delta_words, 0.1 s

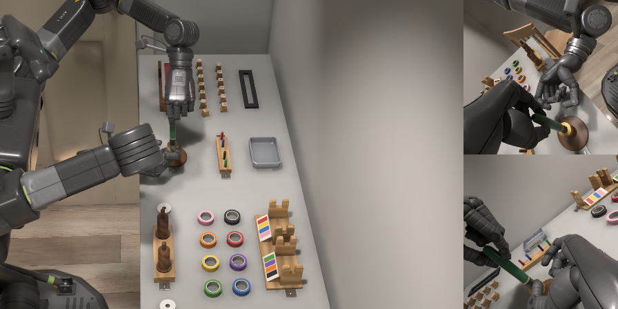R -89 1266 1393, 43 26 86, 89 0 -45, 15, tips 17 26 106, 18 68 108, 6 44 74, -10 40 66, -21 39 60. L -78 1201 1425, 0 100 0, -1 0 100, 1, tips 14 -35 124, 16 -60 125, 7 -44 67, -10 -40 60, -21 -40 54. Base. Camera 1343, 4 68 73, 100 -6 0

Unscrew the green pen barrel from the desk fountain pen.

R right 0 close 1t500500500i499500500m500500500r500500500l501501500 L near 1 ccw 26 close 1t505481493i502516494m500500498r500499498l500499498 B500500500
